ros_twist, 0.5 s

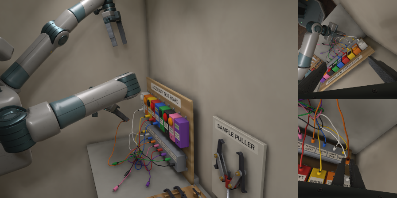R 682 81 1054, 70 2 -72, -2 100 0, 13. L 698 89 1485, 13 -19 -97, 82 57 0, 128. Base. Camera -49 -1100 1572, 59 76 -28, 78 -62 -6

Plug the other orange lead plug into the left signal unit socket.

right_twist: {linear: {x: 0.115, y: -0.033, z: 0.039}, angular: {x: 0.00, y: 0.02, z: -0.55}}
right_gripper: {position: 0.000}
left_twist: {linear: {x: 0.000, y: 0.001, z: 0.000}, angular: {x: 0.00, y: 0.00, z: 0.00}}
left_gripper: {position: 0.128}
cmd_vel: {linear: {x: 0.000, y: 0.000}, angular: {z: 0.000}}
